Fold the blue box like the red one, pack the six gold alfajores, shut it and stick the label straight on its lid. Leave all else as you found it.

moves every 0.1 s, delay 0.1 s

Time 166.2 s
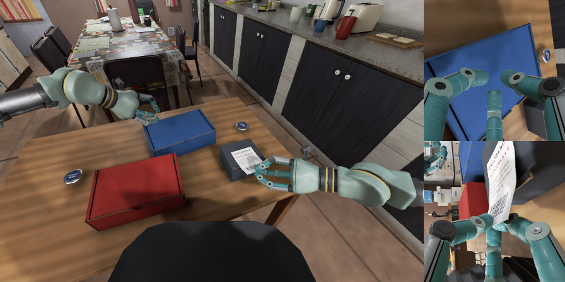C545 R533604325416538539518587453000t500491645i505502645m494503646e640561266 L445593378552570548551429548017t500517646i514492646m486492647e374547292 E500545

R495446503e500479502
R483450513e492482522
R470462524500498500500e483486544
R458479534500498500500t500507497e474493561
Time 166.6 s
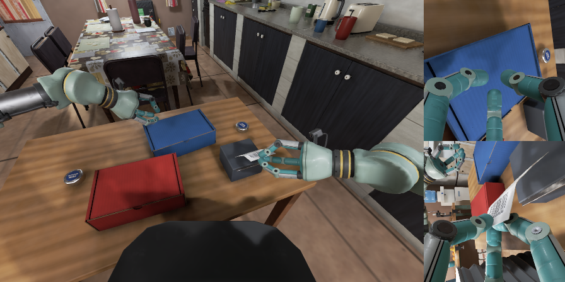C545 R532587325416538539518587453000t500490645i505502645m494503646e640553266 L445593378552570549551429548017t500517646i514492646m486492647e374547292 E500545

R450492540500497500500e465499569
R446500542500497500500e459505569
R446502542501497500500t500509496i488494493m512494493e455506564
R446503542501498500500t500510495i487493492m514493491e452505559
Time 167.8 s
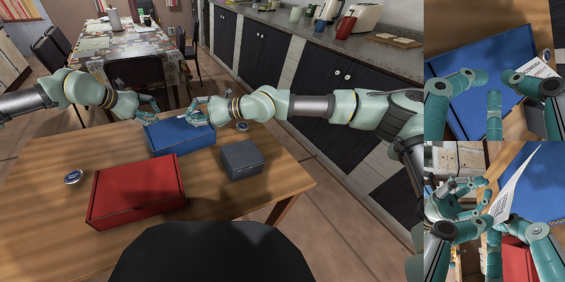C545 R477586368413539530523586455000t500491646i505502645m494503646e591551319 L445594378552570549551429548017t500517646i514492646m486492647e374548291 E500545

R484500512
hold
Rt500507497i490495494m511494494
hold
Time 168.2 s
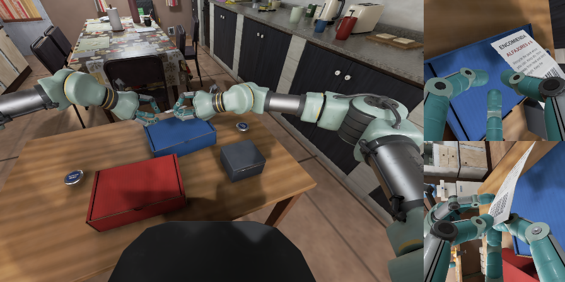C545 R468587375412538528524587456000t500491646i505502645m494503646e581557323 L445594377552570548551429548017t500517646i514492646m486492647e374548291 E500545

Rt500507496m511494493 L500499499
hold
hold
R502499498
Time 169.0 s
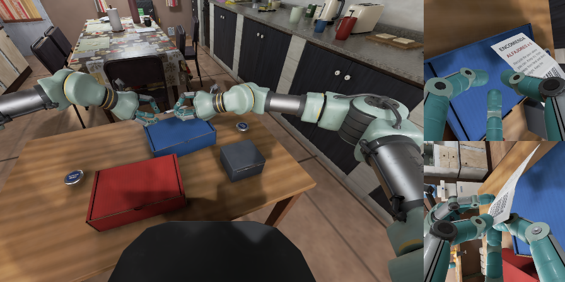C545 R469587375412538528523587456000t500491646i505502646m494503646e581557323 L445594378552570548551429548017t500517646i514492646m486492647e374548291 E500545

R500516494
R501523492
R503523491 L503499500
R505523489 L513502505
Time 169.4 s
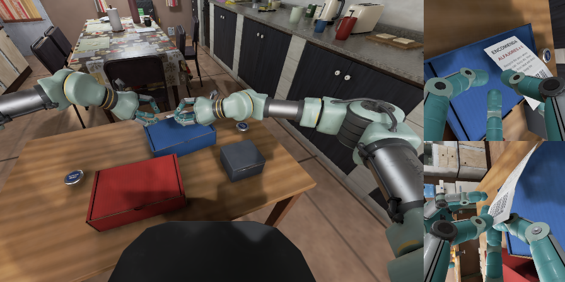C545 R469593373412538528523587456000t500491646i505502646m494503646e582559323 L445594378552570548551429548017t500517646i514492646m486492647e374548291 E500545

R505522488 L524505512
R505523488 L533508517
R505522490 L535510519
R504515492 L531513517
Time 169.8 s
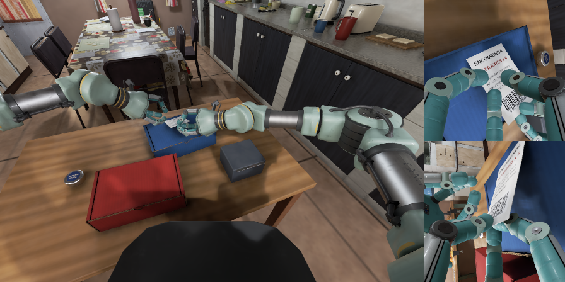C545 R470601370412538528523587456000t500491646i505502646m494503646e583563322 L453597382552571548551429548017t500517646i514492646m486492647e379549296 E500545

L525517513500499500500
L516519508
L508519503
L503516500
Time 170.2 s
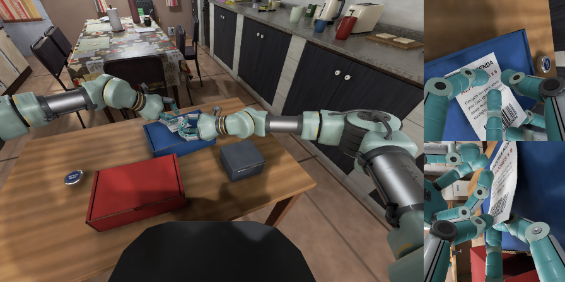C545 R471604369412538528523587456000t500491646i505502646m494503646e584564321 L460603387552571548551429549017t500517646i514492646m486492647e386552303 E500545

L501511499
L501507498
R500498497
Rt500508496i489494493 Lm499497501
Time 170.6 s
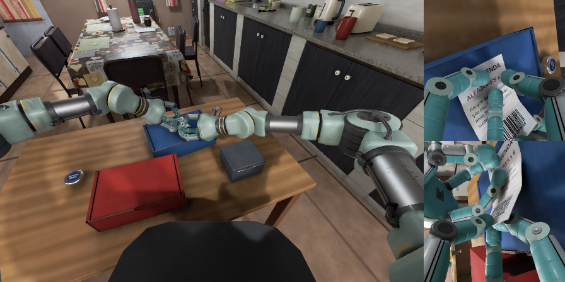C545 R471604369412538528523587456000t500490646i505503646m494503646e584564321 L461607387552570549551429549016t500517646i514493646m486494646e387554304 E500545

Rt500510495i487493492m513493491 Li501497501
Rt500508496i489494493m512494493 Lm499496501
Rt500506497i492496495m508496495 Lm499495501
Rt500502499i497498498m503499498 Li501496502
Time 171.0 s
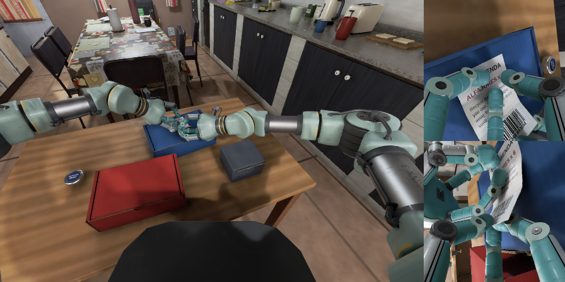C545 R471605369412538528523587456000t500491646i505503646m494503646e584565321 L461607387552570549551429549016t500517646i514494646m486494646e387555304 E500545

Rt500499500i501500500m499500500 Li502496502
Rt500498500i502501500m498501500 Lm499494502
Rt500498500i502501500 L501501498500500501500i502495502
hold
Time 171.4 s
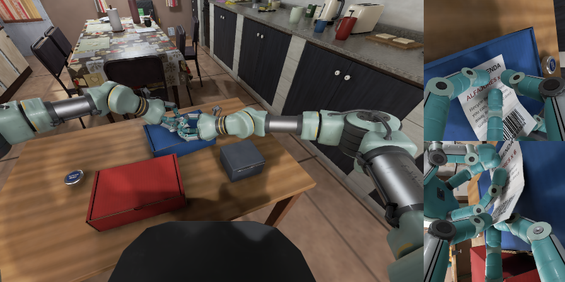C545 R471604369412538528523587456003t500489646i507504646m492504647e584565322 L461607387552570549551429549016t500517646i514493646m486493646e387555304 E500545

Lm498494501
Rt500501500 L500502498i503495502m498494501
Rt500499500i503501500m497502500
Li503494502
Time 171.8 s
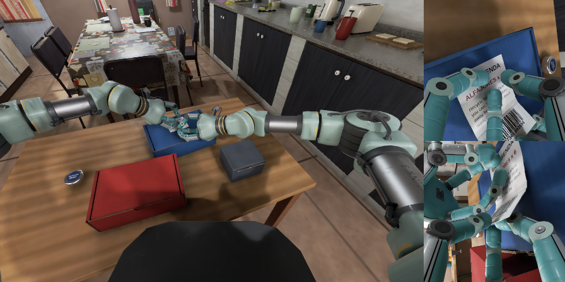C545 R471604369412538528523587456004t500488646i508505646m492504646e584565321 L461607387551570549551429548016t500517646i514493646m486492646e387554304 E500545

R501498497i504501499 Lm498494502
hold
hold
Li504494502
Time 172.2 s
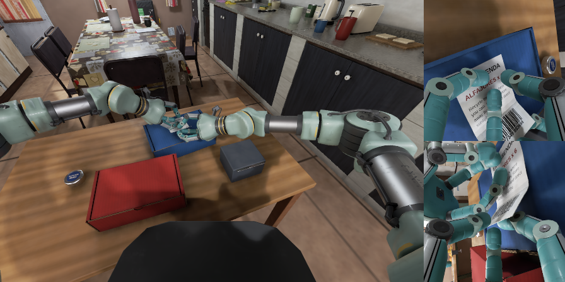C545 R471604369412538528523587456009t500487646i510507645m489506646e584565322 L461606387551570549551429548017t500517646i514492646m486492646e387554304 E500545

R502498497500500499500t500498500i506501500m497502500
R506498491499500499500t500497500i507501501
R510496485498500498500t500495500i509502501m496503500e511493497 Li504493502m497494502
R514494481498501496500i508501501e516491495 Le501500503
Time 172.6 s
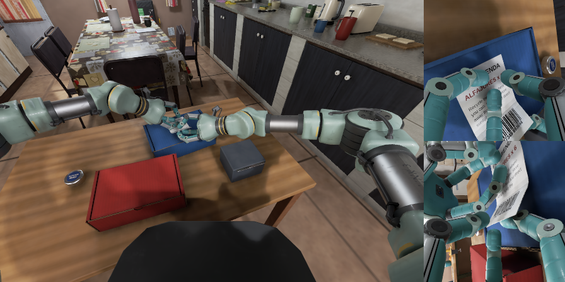C545 R471604368412539528524586456016t500485646i515509646m487507646e584564322 L461606387551570549551429548017t500517646i514492646m486492646e387554304 E500545

R514492478497501495500t500495501i504502501m496503501e515491495
R515487480495502493500i501502500m496502500
R517482484493502490500t500495500i501503500m495503500 L500503497
R526475493490503486500 L503503492i504494502
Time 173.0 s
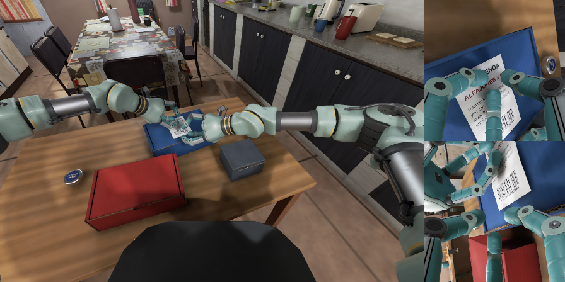C545 R477601362415546528529582451026t500479647i520510646m482510647e590559320 L461605387551570549551429548017t500517646i514491646m486491647e386553304 E500545

R536470503489504482500t500496500i502502500m496502500 L506503486
R546465513487505480500m498501500 L509503480
R552463518486505479500t500497500i502501500m498501500 L511504477i501493502m496495502
R555462521486505479500 L512504477m495495502
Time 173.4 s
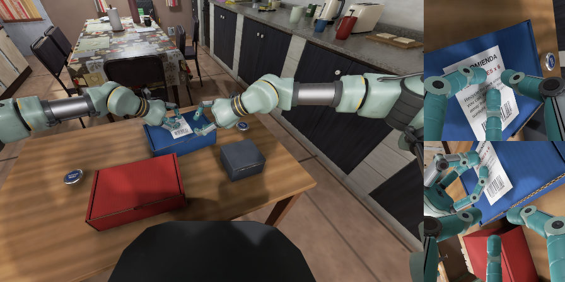C545 R490591364429566524542567439034t500475647i521512646m479512646e593542318 L463605384551570550551429548019t500517646i518491647m487491646e386552304 E500545

R552463522487505480500t500499500 L512504478
R536474515491504485500 L512504478i497494501
R518486507495502492500 L511504477m496496502
L511504477i496493501
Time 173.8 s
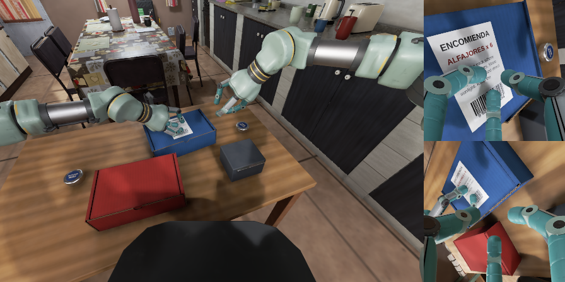C545 R506581371446582517551548429036t500474647i523513646m478513646e593528315 L467606377551570550551429548020t500517646i518492648m485490647e384552302 E500545

L510502478i497493500m497497502
L507491483i497493500
L501478486t500502500i500492500m495496502
L489467484m496498501
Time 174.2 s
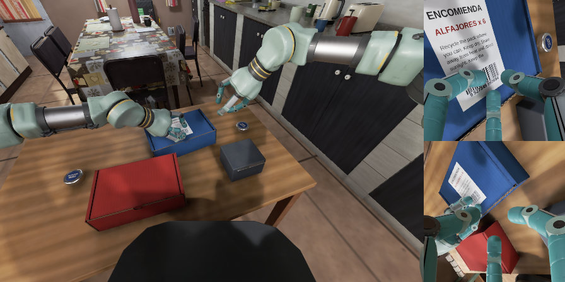C545 R507581371447583517551547428036t500474647i523513646m478513646e592527315 L469605371551571549551429549022t500517646i514487647m483488648e383552301 E500545

L476464477t500504500i504501500m498501499e477481476
L466467470i504504499m500502498e471482467
L461470466t500504500i504504499m500501498
L459473465t500503500i504501499m498499499
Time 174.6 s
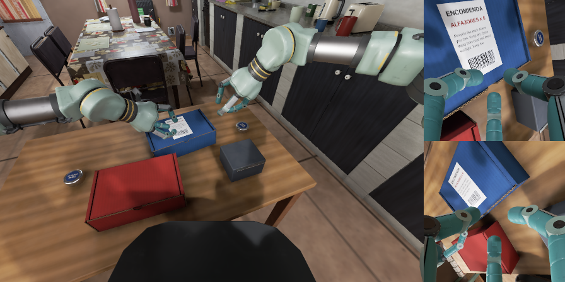C545 R507581371447583517551547428036t500474647i523513646m478513646e592527315 L461593363551571549551429549027t500521647i518487647m481489647e376546294 E500545

L459473465t500504500i504499500m497498500
L459473466t500504500i504498500m497498500
L462474468
L474481477
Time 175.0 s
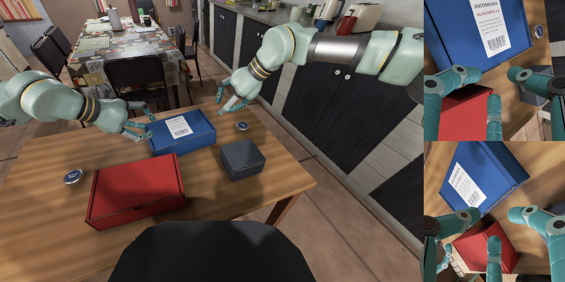C545 R507580371447583517551547428036t500474647i523513646m478513646e592527315 L447584351551571549551429549035t500526647i522487646m478487647e365543277 E500545

L488490487m499500500
L498497496
hold
hold
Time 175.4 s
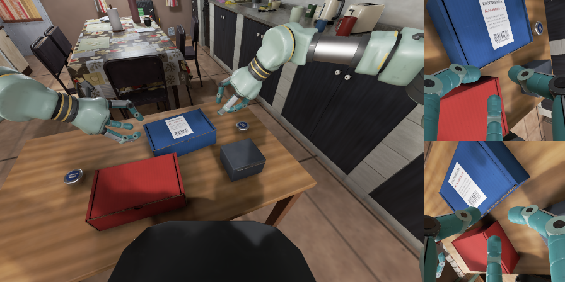C545 R507580371447583517551547428036t500474647i523513646m478513646e592527315 L442581347551571549551429549037t500527647i523486646m477487647e361543269 E500545

hold
hold
R501498498
hold
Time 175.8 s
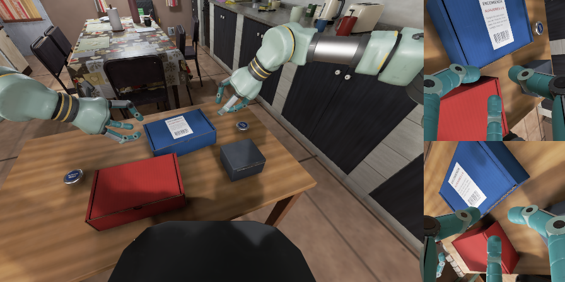C545 R507580371447583517551547428036t500474647i523513646m478513646e592527315 L442581347551571549551429549037t500527647i523486646m477487647e361543269 E500545

hold
hold
hold
hold
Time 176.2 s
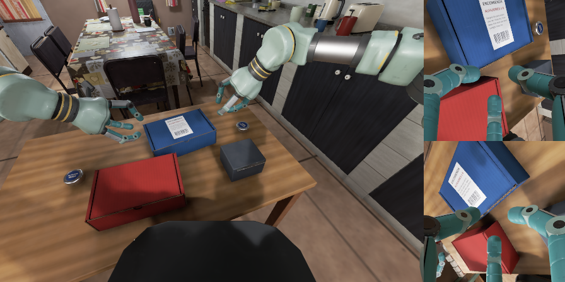C545 R507580371447583517551547428036t500474647i523513646m478513646e592527315 L442581347551571549551429549037t500527647i523486646m477487647e361543269 E500545

hold
hold
hold
hold
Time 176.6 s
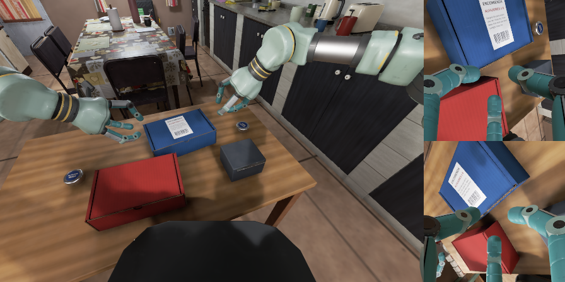C545 R507580371447583517551547428036t500474647i523513646m478513646e592527315 L442581347551571549551429549037t500527647i523486646m477487647e361543269 E500545

done
